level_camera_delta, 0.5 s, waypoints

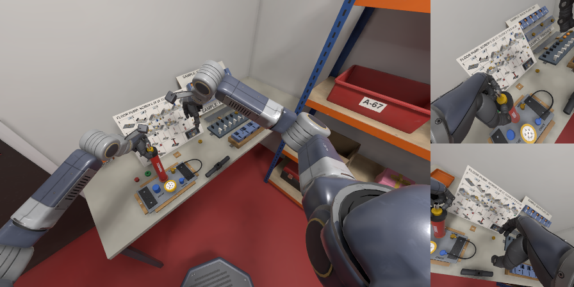R -88 400 492, 0 100 0, -51 0 86, 55, tips 15 12 125, 24 81 126, 6 82 125, -10 40 66, -21 39 59. L -261 501 416, 32 94 12, 35 0 -94, 15, tips 17 -26 106, 17 -68 108, 6 -44 74, -10 -40 66, -22 -39 59. Base. Camera 1498, 0 74 67, 100 0 0

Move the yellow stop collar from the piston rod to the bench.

R500500500500500500499t500500500i500500500m500500500r500500500l500500500 L500502500500500500492t500496500i501507500m500500500r500500500l500500500 B500500500
